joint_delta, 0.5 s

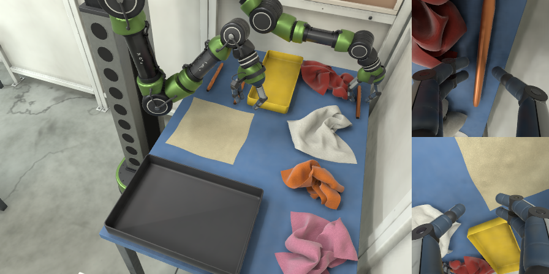R joints -23 2 139 -27 -107 -153, 421 -130 151, 0 0 -100, -94 34 0, 45, tips 0 -31 145, 12 31 147, -12 31 147. L joints -4 46 45 -6 -52 -170, 794 179 28, 0 0 -100, 100 6 0, 34, tips 0 26 145, 12 -25 147, -12 -25 147. Torso joints 567. Base. Camera 583 -924 892, -24 61 -75, 93 36 0

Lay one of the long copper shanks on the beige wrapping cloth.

Rt500501500i500500500m500500500 L500502488499511501501t500500500i500499500m500499500 B500500500
